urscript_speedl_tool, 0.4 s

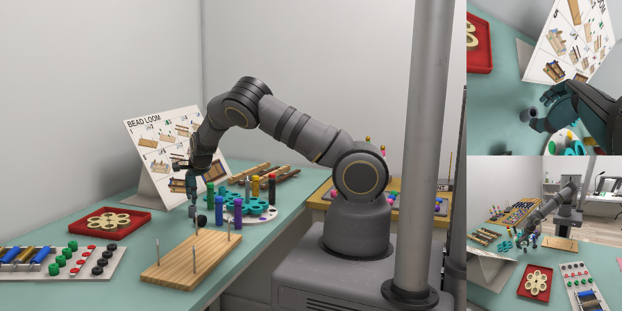R -127 441 1302, -1 100 -1, -29 1 96, 35, tips 13 16 104, 18 64 105, 4 64 105. Base. Camera 501, 0 23 97, 100 1 0

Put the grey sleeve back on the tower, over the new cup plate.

speedl(in_tool([0.000, 0.000, 0.000, 0.00, 0.00, 0.00]), a=5)
rq_move(134)
set_thumb([0.000, 0.000, 0.000])
set_index([0.000, 0.000, 0.000])
set_middle([0.000, 0.000, 0.000])
set_base([0.000, 0.000, 0.000])
